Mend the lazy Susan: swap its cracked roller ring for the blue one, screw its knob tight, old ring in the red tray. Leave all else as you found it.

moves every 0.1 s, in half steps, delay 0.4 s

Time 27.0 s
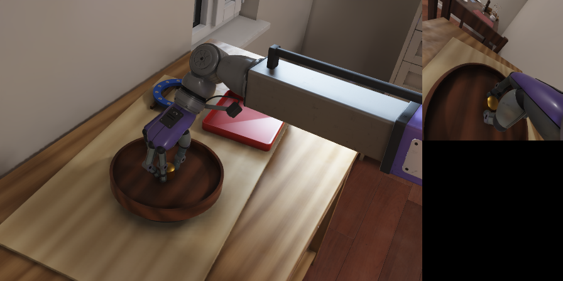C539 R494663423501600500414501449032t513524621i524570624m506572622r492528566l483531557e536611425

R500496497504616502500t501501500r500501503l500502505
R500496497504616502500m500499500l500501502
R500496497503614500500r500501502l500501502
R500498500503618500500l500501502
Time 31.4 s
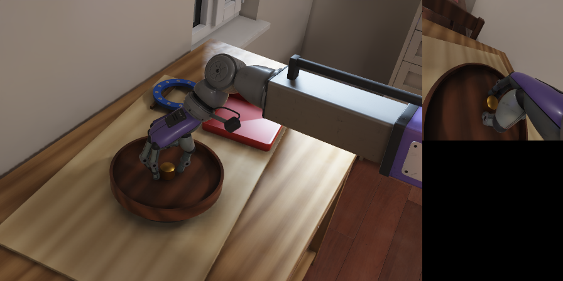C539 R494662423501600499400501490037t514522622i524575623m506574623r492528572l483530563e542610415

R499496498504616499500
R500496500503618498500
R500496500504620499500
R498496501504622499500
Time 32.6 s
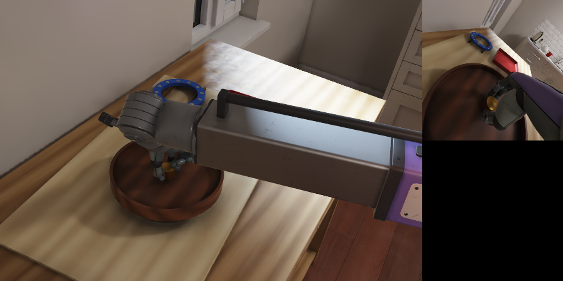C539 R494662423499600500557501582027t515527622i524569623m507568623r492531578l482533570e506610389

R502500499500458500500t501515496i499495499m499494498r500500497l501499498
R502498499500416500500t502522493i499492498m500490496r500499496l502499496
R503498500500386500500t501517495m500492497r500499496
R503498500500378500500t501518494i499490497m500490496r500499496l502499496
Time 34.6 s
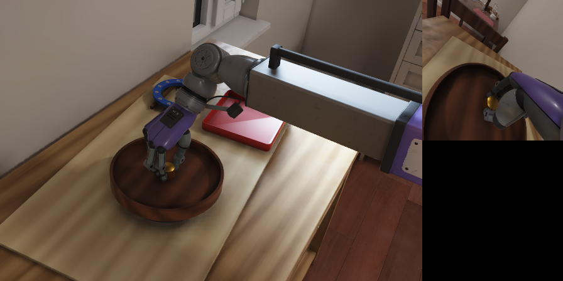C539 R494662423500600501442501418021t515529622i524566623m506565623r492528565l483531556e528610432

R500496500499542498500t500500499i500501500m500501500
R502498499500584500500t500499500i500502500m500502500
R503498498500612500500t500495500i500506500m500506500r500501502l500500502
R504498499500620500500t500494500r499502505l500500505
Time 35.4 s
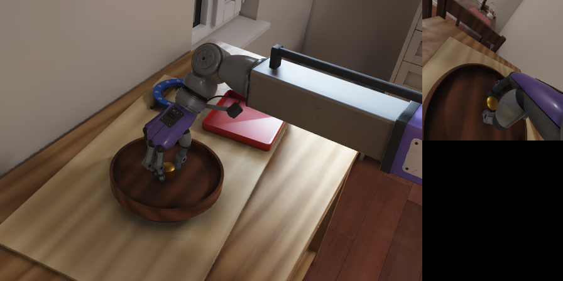C539 R494662423501600499412501452034t515523622i524572623m506572623r492528568l483530559e536610425

R500496500504616502500r500501503l500501502
R499496498504616502500l500501502
R499496498504616502500l500501502
R499496498503620500500l500501503
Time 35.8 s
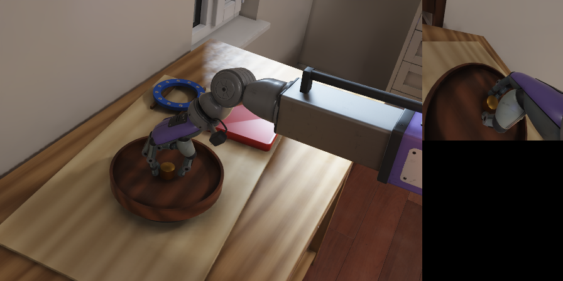C539 R494662423502600499405502531036t515522622i524573623m506573623r492531576l483531567e543610405

R500496500503622500500
R498496501504622499500
R498496501503622498500t500504500i500499500m501496500
R500496500500622497500t500505500i500497500m501495500
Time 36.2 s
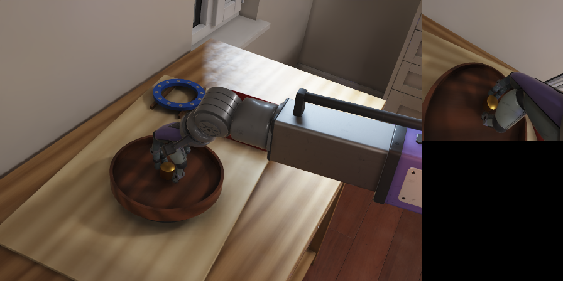C539 R494662422500600498456502590036t515522622i524573623m506573623r491532578l482532569e533610390

R500496500500596497500t500505500m500495500
R500496500502552496500t500504500i500497500m500495500
Rt500504500i500497500m500495500
Rt500499500i500497500m500495500
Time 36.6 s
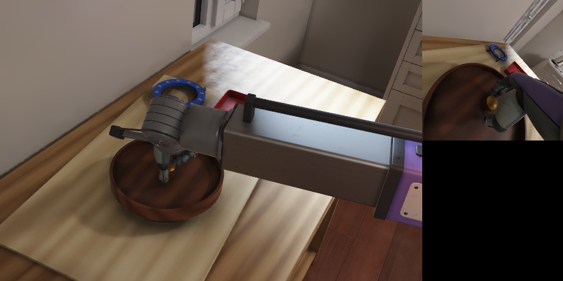C539 R494662422499600499538501592031t515525622i524572623m507570623r491532578l482532570e511610387

Rt500499500m500500499
Ri500497500m500500499
Ri500497500
R503498500500492500500i500497500
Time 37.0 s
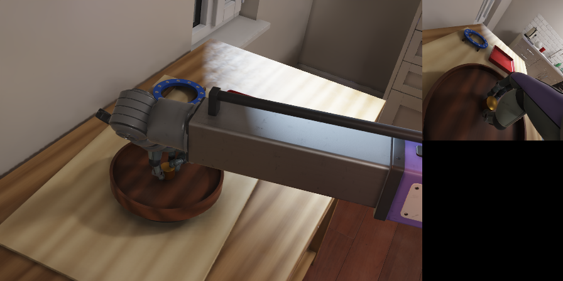C539 R494662423500600500558500581026t515526622i524567623m506566624r491532578l482532570e505610389

R503498500498454501500t501506498i499499499m500497499
R503498500498410501500t501515496i499496499m499493498r500499496l501500498
R502498499500386503500t502521493i498492498m499490496l501499496
R503496500501380502500t501521493i499490498m499490496r500499496
R503496500501378502500t501519493i499489497m500490496r500499496l501499496
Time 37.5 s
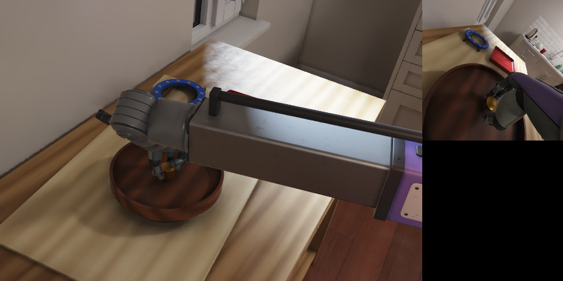C539 R494662423501600500549500587025t515526622i524566623m507566623r491532578l482532570e507610388

R503496500500378503500t501519493r500499496l502500496
R503496500500380503500r500499496
R503496500500382503500r500499496l501500496
R503496500500384503500
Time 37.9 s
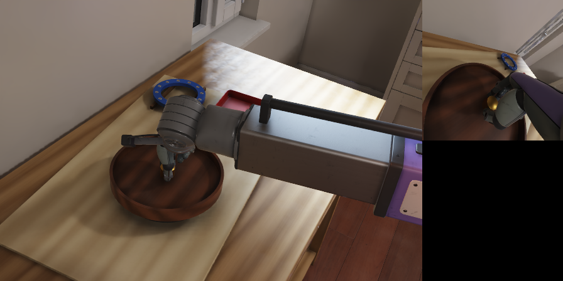C539 R494662422502600499471501596021t516529622i524566623m505565622r492531574l483531566e528610388

R501496502498386504500r500499496l500499496
R501496502497384502500r500499496l500500497
R501496502497382502500
R501496502498380501500r500500496l500500498
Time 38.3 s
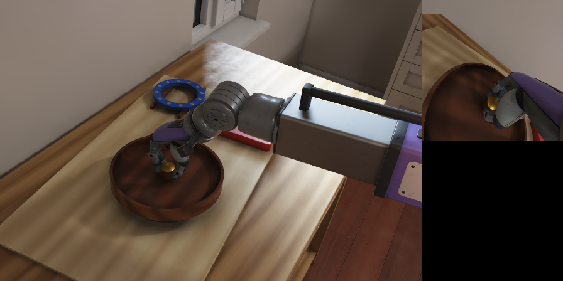C539 R494662422502600500410501544021t515530621i524566622m506565622r492530570l484531561e542610401

R500496500498378501500
R500496500497376500500
R500494500497380500500t501516494i498491498m500492497r500500498
R501494502497412500500t500507498i499497499m500497499r500500499
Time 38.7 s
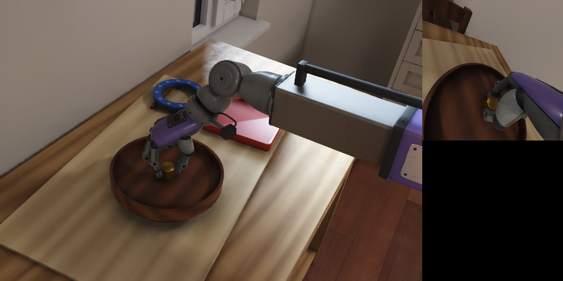C539 R494662423501600501406501466021t515529621i524566622m506565622r492529567l483531557e539610420

R502496499497452500500t499500500i500501500m500501500r500500501
R502496499499486498500t499500500r500500501
R502498499499506498500t499500500i500501500m500501500
R502498499499544498500t500500499i500501500m500501500
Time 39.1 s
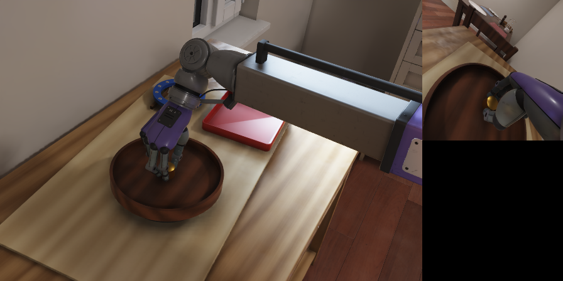C539 R494662423499600501456500410022t516529622i524566622m506565622r492529565l483531556e524610434

R503498500500586500500t500499499i500502500m500503500
R504498499500614500500t500497499i500503500m500504500
R503498498501620502500t500497500i500502500
R502498499501622502500t500497500m500503500r500500503l500500502
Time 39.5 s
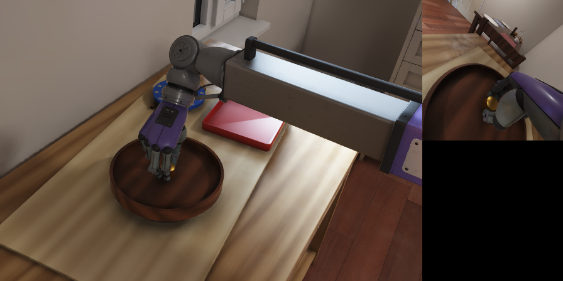C539 R494662423500600500452500412025t515526622i524568622m506567622r492529566l483531556e524610434

R502496499501622502500i500501500r500500505l500500508
R503496500501620502500i500502500m500502500r499502509l499500507
R502496499504618502500t500499501i500502501l499501507
R500496497504616502500r499502505
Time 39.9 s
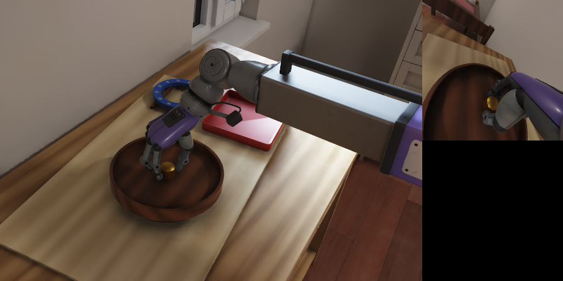C539 R494662422501600499404501473032t515523621i524570622m506571622r492529566l483531557e539610419

R499496498504614502500r500501503l500502507
R500496500503616500500r500501503
R500496500504618499500
R500496500503620498500
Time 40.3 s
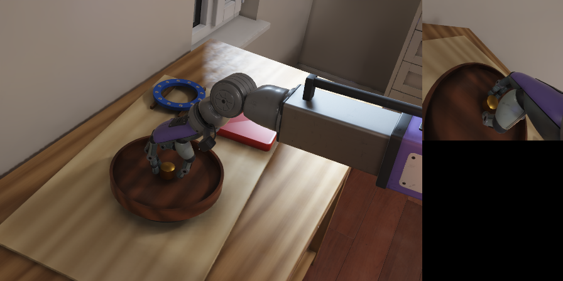C539 R494662422501600498414501552035t515522622i524572623m506573622r491530575l482531565e542610400

R498496501503622498500t500501500i500498500
R498496501503622498500t500505500i500493500m500497501
R500496500503622498500t500506500i500492500m500496501
R501496502502592499500t500506500i500492499m500496500
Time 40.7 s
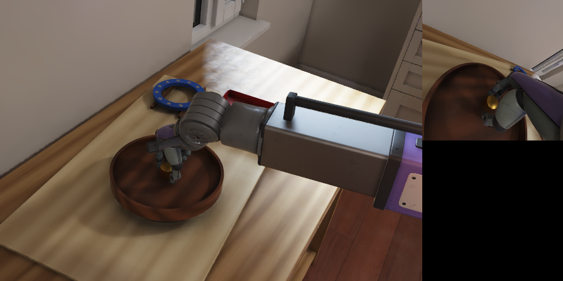C539 R494662422500600498478501598035t515522622i524572623m506573622r491532579l482532570e528610387

R500498500500548497500t500505500i499497500m500494500
R502498499t501500500m500494500
hold
R503498500t501506498i499495499m500498499
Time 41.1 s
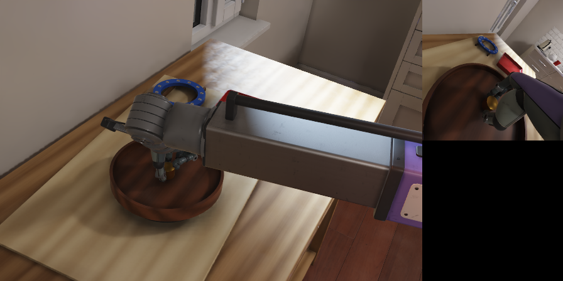C539 R494662423499600500553500585026t514527622i524566623m506569623r491532579l482532570e507610388

R503498500500490500500t501515495i499491498m500495497r500499496l500500498
R503498500500450500500t502522492i498487497m500491495l501499496
R502498499500408500500t502523492i498487497m500490496r500499496
R503496500500384500500t503522492r500499496l502499496
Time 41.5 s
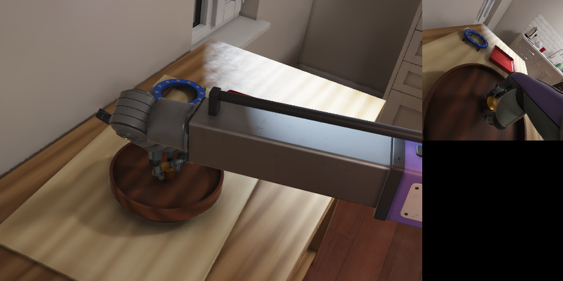C539 R494662423500600500558500582024t515527622i524566623m506566624r491532579l482532570e505610389

R503496500500380503500r500499496l501500496
R503496500500378503500r500499496l501500496
R502496499500380503500r500499496l501499496
R503496500500382503500r500499496l501500496
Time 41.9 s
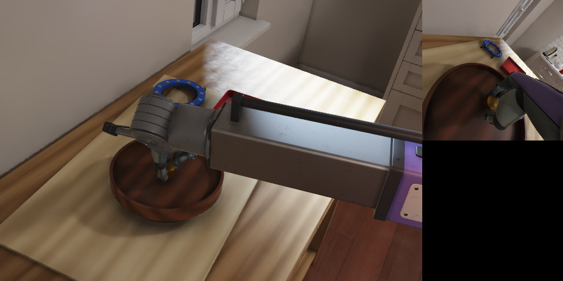C539 R494662422501600499510500600021t514529622i524565623m506565622r491531575l483531566e518610386

R503496500500384503500
R503496500500386503500t502521493r500499496l500500497
R503496500500384503500
R501496502497382502500i498486497r500500496
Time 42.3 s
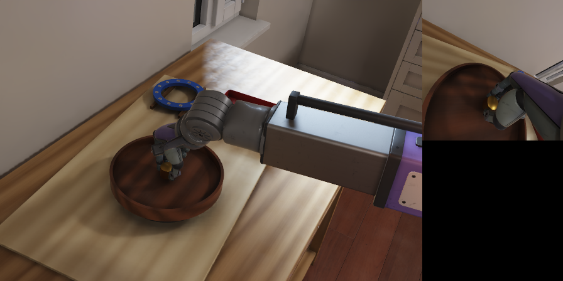C539 R494662422501600500433501574021t514529622i524565623m506565623r492529570l484531560e537610393

R500496500497380502500
R500496500497380502500
R501496502497378500500i498488497r500500497
R501496502497378500500
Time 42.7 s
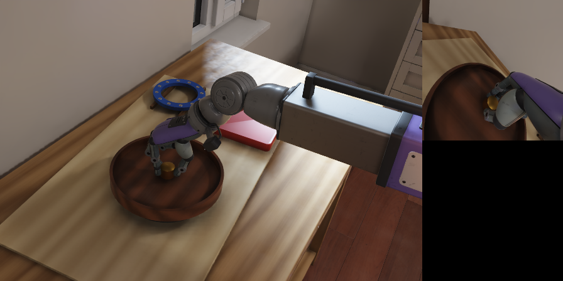C539 R494662422501600501400501504021t514529622i524565623m506565623r492528567l483531557e543610411

R501496502497382500500t502518494i499491498m500493497
R503496500497416500500t501507498i500496499m500497499r500500499
R502496499497456500500t499500500i500499500m500501500r500500501
R502496499499488498500t499499500i499500500
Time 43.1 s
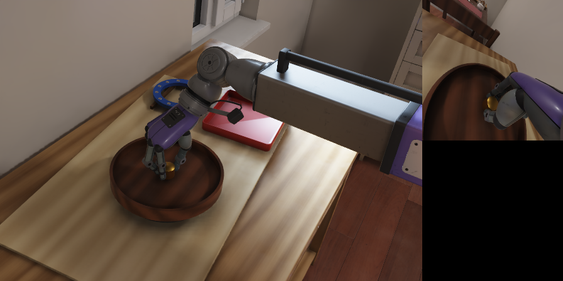C539 R494662422500600501430501429021t514529622i524564623m506564623r492528565l483531557e531610429

R503496500499510498500t499499500i499501500m500501500
R501498502499550498500m500501500
R503498500500590500500t500498500i500502500m500503500
R503498500500614500500t501494499i500507499m500506499r500501503l500500502
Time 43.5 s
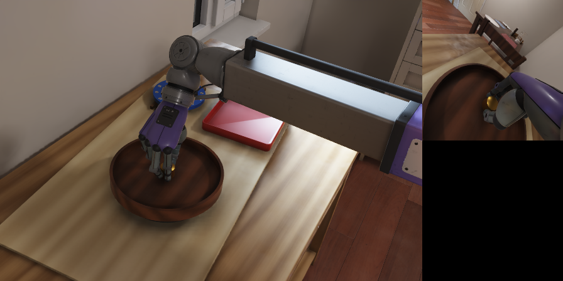C539 R494662422500600500462500407024t514527623i524566623m506566623r492528566l483531557e522610434

R504496499501620502500t502494499i500509499m500506500r500500503l500500505
R502496499501622502500t502497500i500506499r499502506l499501510
R502496499501622502500t501500500i500501500r499502506l499501507
R502498499501622502500r499502506
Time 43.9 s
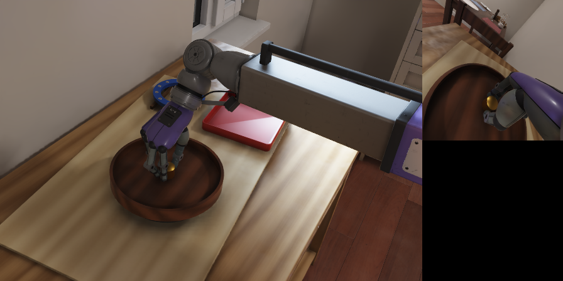C539 R494662423501600500422501438029t513524622i524569624m506569623r492529567l483531557e533610428

R502498499504620502500r500501503l500501502
R500496497504618502500i500499500r500501503l500501502
R499496498504616502500l500501505
R499496498503618500500
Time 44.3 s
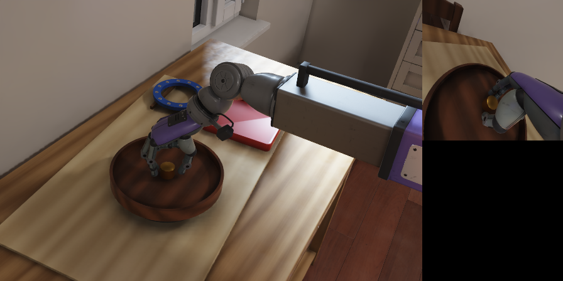C539 R494662423501600498401502517037t515522622i524574623m506573623r491531575l482531565e543610409

R498496501504620499500r500500501
R498494501503622498500
R498496501503622498500t500501500i500499500m500499500
R500496500503620498500t500504500i500496500m500495500
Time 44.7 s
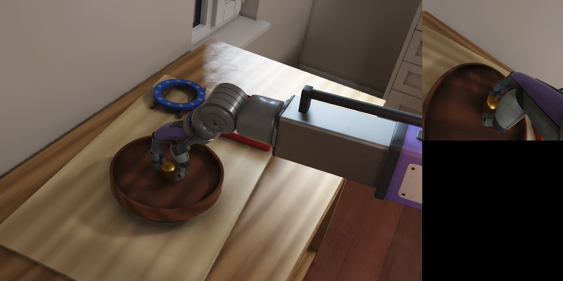C539 R494662422500600498444502583036t515522622i524573623m506573623r491532578l482532569e536610392

R500498500503618498500t500505500i500495500
R501496502500586497500i500495500m500495500
R500496500500540497500t500504500i500495500m500495500
Rt500504500i500495500m500495500
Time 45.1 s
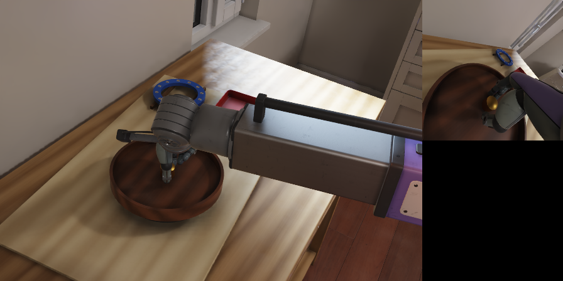C539 R494662422499600499523501597034t515523622i524572623m506572623r491532579l482532570e515610386

R503498500t500499500i500495500m500495500
Rt501506498i499497499m500497498r500499498
R502498499500484500500t501515495i499493498m500494497r500499496l501499497
R502500499500442500500t502523492i498491497m500491496l501499496
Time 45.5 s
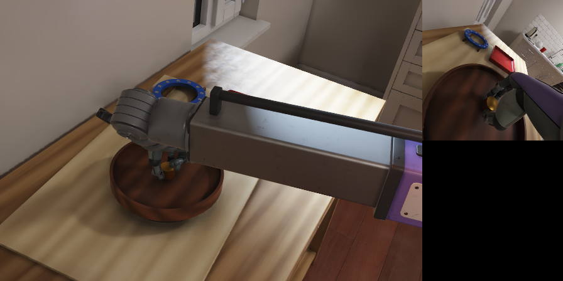C539 R494662422500600500558500582025t515527622i524567623m506566623r491532579l482532570e505610389

R503498500500402500500t502521493i499490497r500499496l502499496
R503496500500382500500i499489497m499489496r500499496l502500496
R503496500498380501500m499489496r500499496l502500496
R503498500500378503500t501520493r500499496l501499496
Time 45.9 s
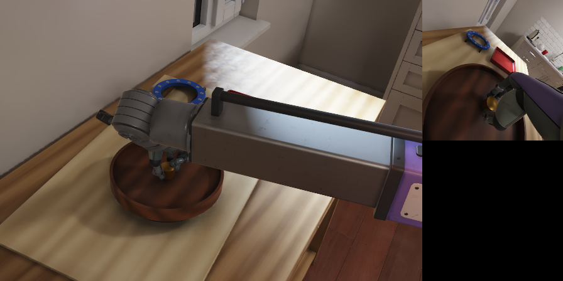C539 R494662423500600500544500590022t515528621i524565623m506565623r491531576l482531567e509610388

R503498500500380503500r500499496l500499496
R503496500500382503500r500499496l500499496
R503496500500382503500r500499496
R503496500500382503500r500499496l500501498
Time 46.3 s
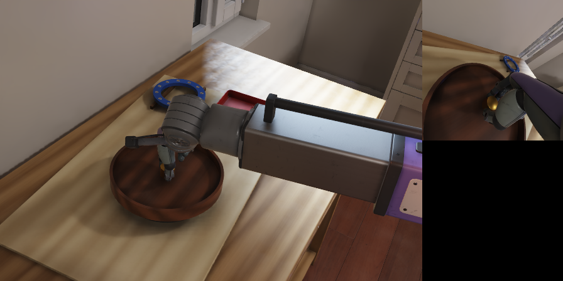C539 R494662422501600499464501593021t516529621i524565623m506565623r491530572l484531562e530609389

R503496500498380504500r500500496
R501496502497378502500
R501496502497378502500r500500497l500500499
R501496502497380502500
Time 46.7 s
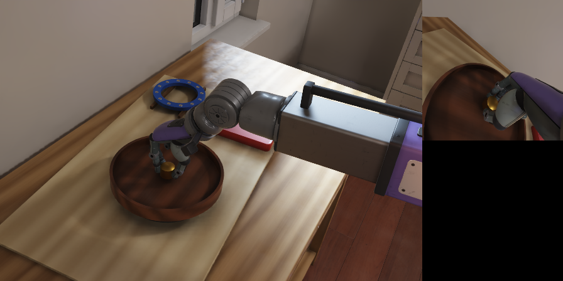C539 R494662422502600501408501539021t515529621i524565623m506565623r492528568l484530558e542609402

R501496502497380500500r500500497
R501496502497380500500
R501496502497390500500t501513496i499493499m500493498
R500496500497426500500t500503499i500498499m500498499r500500501
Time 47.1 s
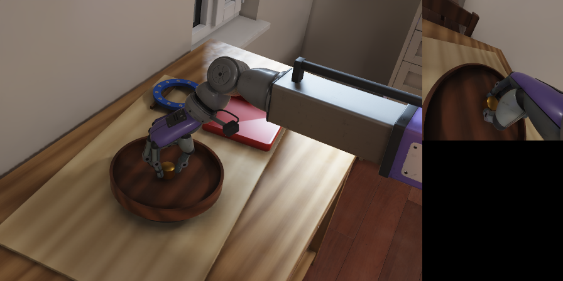C539 R494662422500600501409501458021t515529622i524564623m506565623r492528565l483531556e538610422

R500496500499466498500t500499500i500501500m500501500
R502496499499494498500
R503496500499520498500t499500500i500501500m500501500
R503498500499562498500t499500500i500501500m500501500
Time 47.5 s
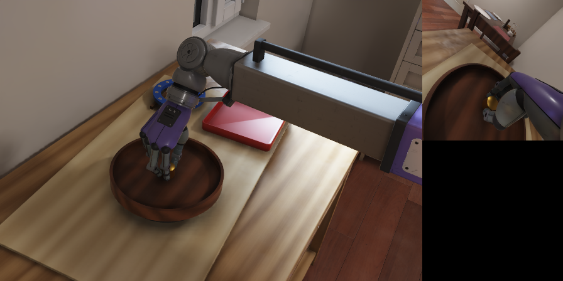C539 R494662423499600501458500409022t516528622i524565623m506565623r492528565l483531556e523610434

R503498500500598500500t499497500i500504500m500504500
R503498500501618502500t500495500i499506500m500507500r500500503l500499504
R502496499501620502500t500496500r500500505l500500508
R503496498501622502500t500498500m500503500r500502508l500500506
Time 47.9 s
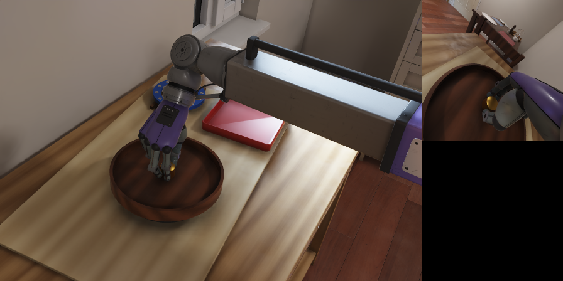C539 R494662423501600500447501415026t515526622i525567623m506567623r492528566l483531556e525610433

R503498498501622502500r500502506l499502509
R502498499502622503500m501499500r499502505
R500496500504622502500r499501504l499502507
R500496500503620500500
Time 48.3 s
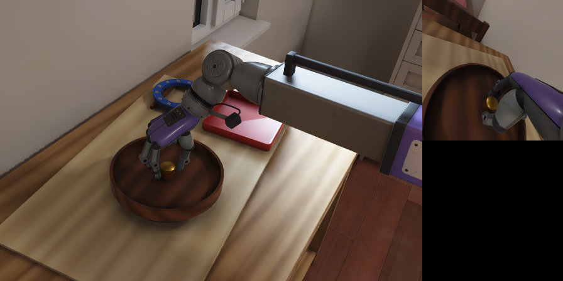C539 R494662423502600499402501481036t515522622i524573623m506574623r492529571l483530562e540609417

R499496498503620500500l500501502
R499496498503620500500l501500501
R500496500504622499500
R500496500504622499500
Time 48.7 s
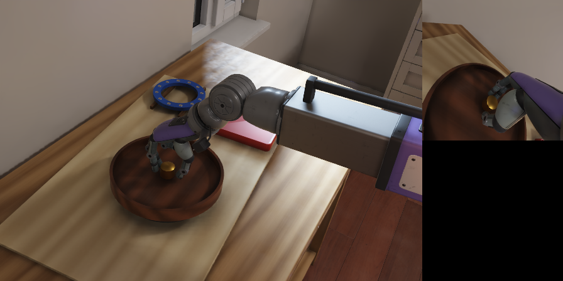C539 R494662423501600498420502560035t515522622i524573623m507573623r491531577l482532569e540609398

R500496500503622498500t500502500i500499500m500497500
R500496500503622498500t500505500i500496500m500495500
R501498502502606496500m500495500
R501498502500568497500t500504500i500496500m500495500
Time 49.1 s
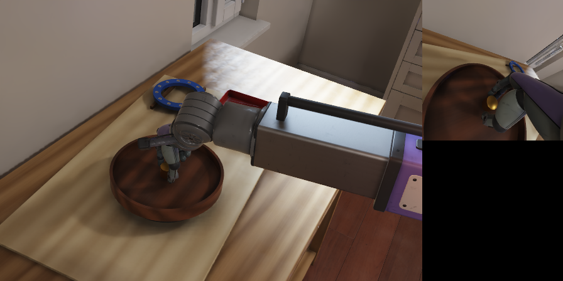C539 R494662422499600499490501600035t515522622i524573623m507573623r491531578l482532570e525609387

Rt500504500i500496500m500495500
Rt500501500m500497500
Rt500499500i500496500m499500500
Ri500496500
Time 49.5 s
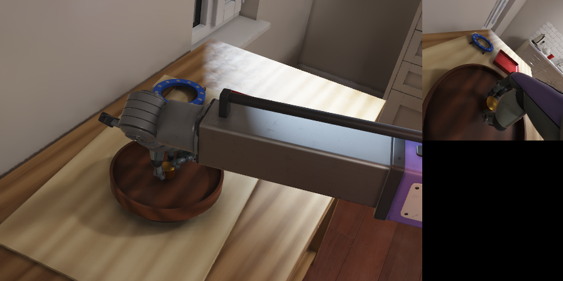C539 R494662423499600500556500583027t515526622i524569623m507567623r491531578l482532570e506610389

R502498499500466500500t500503499i499500500m500497499
R502498499500422500500t501511497i499497499m500493498r500500498l501500499
R503498498500390500500t501516495i499494498m500490496r501499496l501499496
R503496500500382500500t501519494i499490498m499489496l502499496
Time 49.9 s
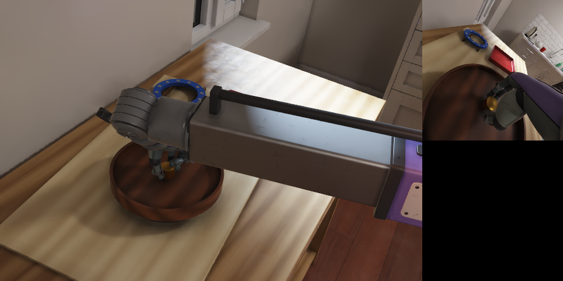C539 R494662423500600500558500582026t515525622i524566623m506567624r491531578l482532570e505610389

R503496500501378502500t501520493i499489497m499488495r500499496l502499496
R503496500500378503500r500499496l502500496
R503496500500378503500t500520493m500489496r500499496l501499496
R503496500500380503500r500499496l501499496
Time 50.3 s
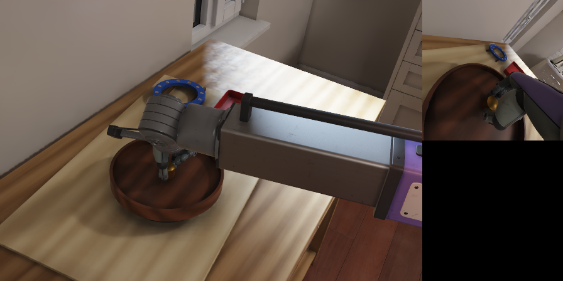C539 R494662422501600499497501600022t516528621i523565623m506565623r492530575l483531567e521610386

R503496500500380503500i499491498r500499496l500499496
R503496500498380504500r500499496
R504494502498380504500r500499496
R501494502498378504500r500499496l500501499
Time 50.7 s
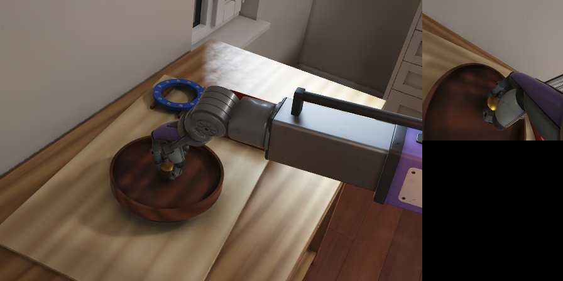C539 R494662422502600500424502565021t516529622i524565622m506565623r492529571l484530562e539609396

R501496502497378502500
R501496502498378501500
R501494502497380500500r500501498l501501499
R501494502497382500500t500518494i499492498m500490496r500500498l500500499
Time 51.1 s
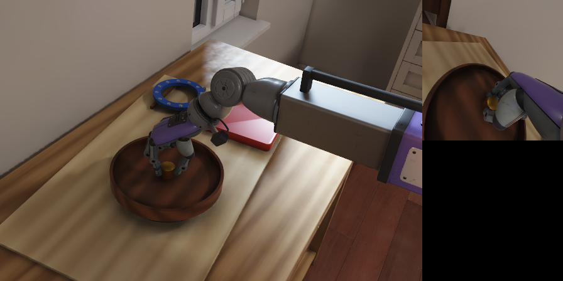C539 R494662422501600501401501488021t515529622i524565623m506565623r492528567l483530558e541609415

R501494502497408500500t500508497i499496499m500495498r500500499
R500494500497446500500t500499500i499500500m500501500r500500501l500500501
Ri500501500r500500501l500500501
R502496499499504498500m500501500
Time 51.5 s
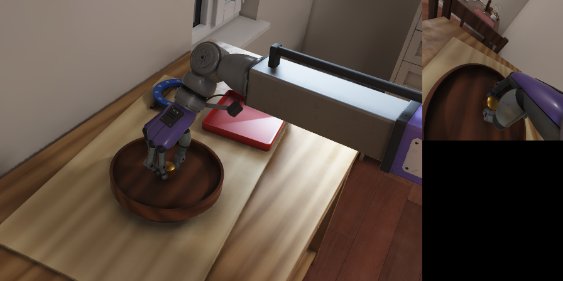C539 R494662422500600501442501419021t516529622i524565623m506565623r492528565l483531557e528610432

R503498500500540500500t499500500i500501500m500501500
R503498500500582500500t499499500i500502500m500502500
R503498500500608500500t499495500i500506500m500506500r500500502l500500502
R502498499500616500500i500506500m500506499r500500503l500499505
